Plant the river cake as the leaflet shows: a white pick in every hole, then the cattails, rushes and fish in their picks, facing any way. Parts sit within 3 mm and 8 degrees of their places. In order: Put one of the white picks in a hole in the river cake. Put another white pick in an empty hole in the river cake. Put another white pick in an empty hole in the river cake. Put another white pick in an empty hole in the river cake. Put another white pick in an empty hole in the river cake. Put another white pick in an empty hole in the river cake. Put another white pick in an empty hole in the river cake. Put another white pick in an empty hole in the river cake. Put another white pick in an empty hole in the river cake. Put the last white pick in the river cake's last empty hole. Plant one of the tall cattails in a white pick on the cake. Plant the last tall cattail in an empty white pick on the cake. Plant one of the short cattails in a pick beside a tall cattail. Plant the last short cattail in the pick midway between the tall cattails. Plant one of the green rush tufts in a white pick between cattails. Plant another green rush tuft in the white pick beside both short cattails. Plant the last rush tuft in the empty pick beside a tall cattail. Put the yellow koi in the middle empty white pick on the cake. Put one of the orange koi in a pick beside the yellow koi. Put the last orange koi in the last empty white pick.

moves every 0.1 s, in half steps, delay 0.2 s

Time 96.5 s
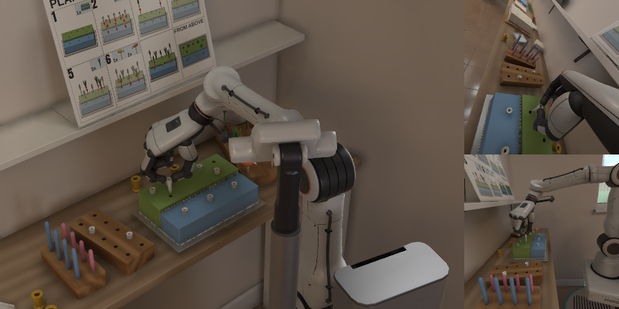C535 R456791629494599510402496481001t524550655i526582657m509563592r486560582l469559574e539721543

hold
R506504498498500507500
R509510498496500511500
R507518499i501496498
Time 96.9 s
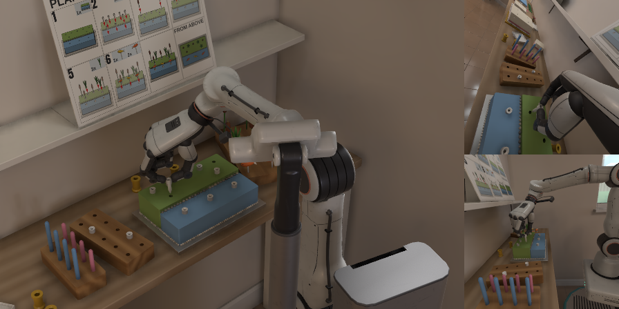C535 R455791629494599509402496481001t524550655i526582657m509563592r486560582l469559574e539721543

R503524500
R503528500
R503528500m500500501
R502524499
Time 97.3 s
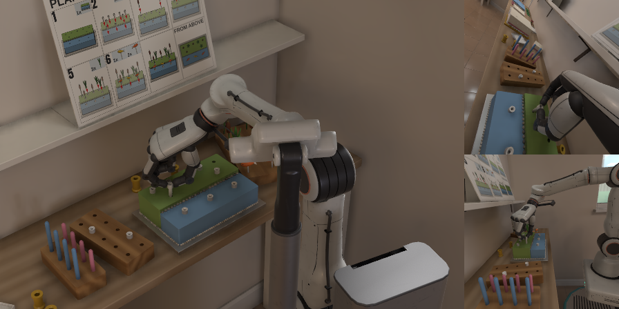C535 R456795629490599508402491481001t524550655i526582657m509563592r486560582l469559574e539721543

R502522499
R502512499
R502504499
hold
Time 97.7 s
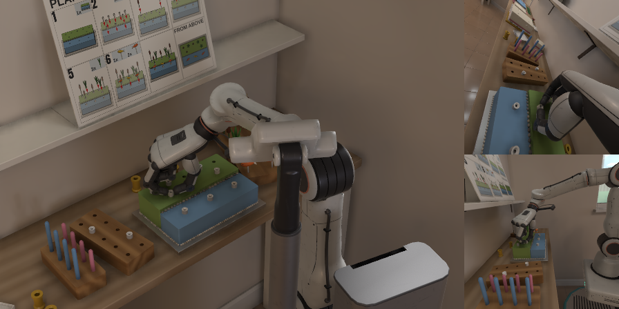C535 R456801629490599508402491481001t524550655i526582657m509563593r486560582l469559574e538721544

hold
Rt501503499i500497499
Rt500501500i500499500
R502496499t500499500i500501500
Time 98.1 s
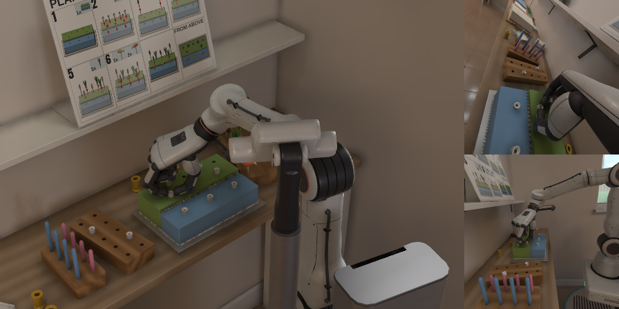C535 R456801629490599508402491481001t524550655i526582657m509563593r486560582l469559574e538721544

Rt500498500i500501500
Rt500498500i500502500
Rt500498500i500502500
Rt500496500i499505500m500500502r500499502l500499502
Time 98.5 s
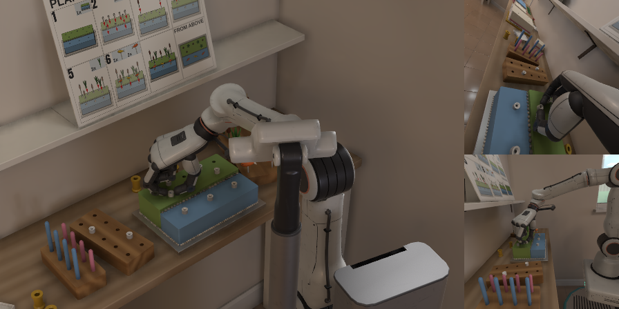C535 R456801629490599508402491481003t524548655i526583657m509563593r486560582l469559574e539721544

Rt500497500m500499507r500500504l500500504
Rm500500508r500500505l500500505
Rm500500508r500500505l500501504
Rm500500503r500499503l501497505
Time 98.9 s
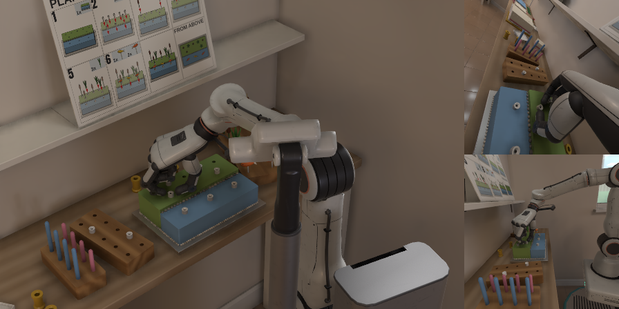C535 R456801629490599508402491481009t524545655i525588657m509562597r486560585l469558577e539721544

R501498502m500500503r500500503l501498504
Rm500500503r500500503l501498504
R502496499r500500503
R502494499r500499502
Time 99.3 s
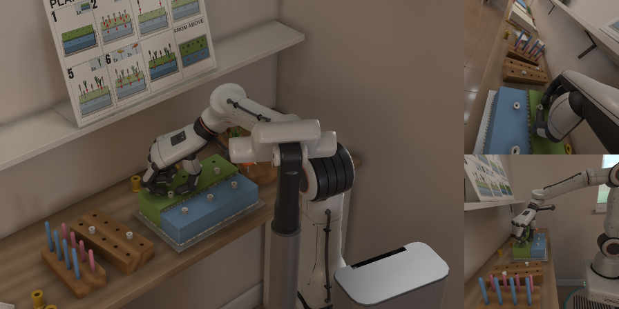C535 R456801629490599508402491481009t524545655i525589657m509562603r486559590l469556583e538721544

R500486497
R498478491r500499501
R486476472497506500500r500499501
R474482451496512498500r500499501
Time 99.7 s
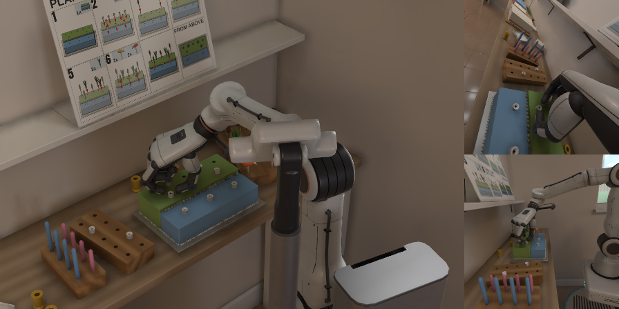C535 R456799628490599508402491481009t524545655i525589657m509562605r486558592l470556585e539721544

R461494433495522497500
R452504426495530497500
R443516428493532498500
R439528436493532498500
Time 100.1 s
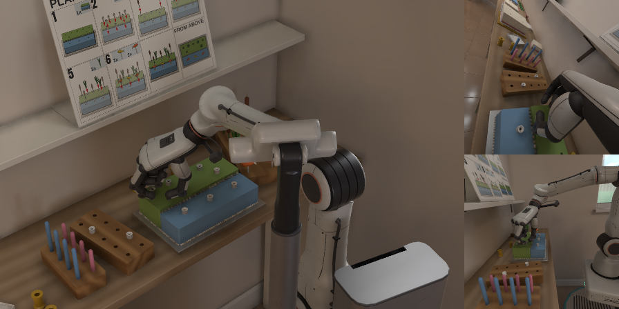C535 R449797617493600505400493494009t524545655i525589657m509562605r486557593l470556585e542721537

R444536453493526498500
R451534468497520500500
R465528478498512501500
R477518486500506503500
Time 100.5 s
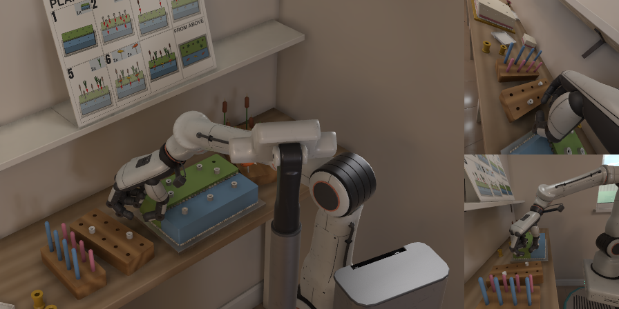C535 R437803605497600501401496516009t524545655i525589657m509562605r486557593l470556585e547722534

R489510494
hold
hold
hold
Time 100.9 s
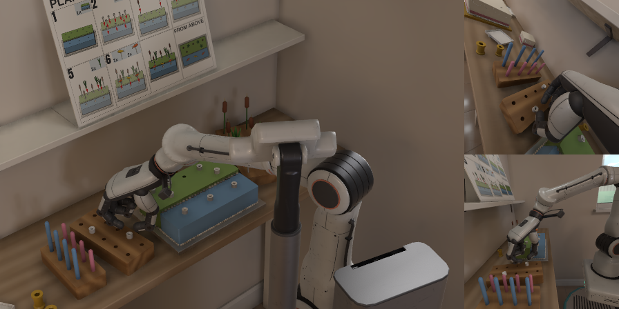C535 R432807602496600501402496520009t524545655i525589657m509562605r486557593l470556585e546721535

R503510492
R504522486
R504522489
R502514496
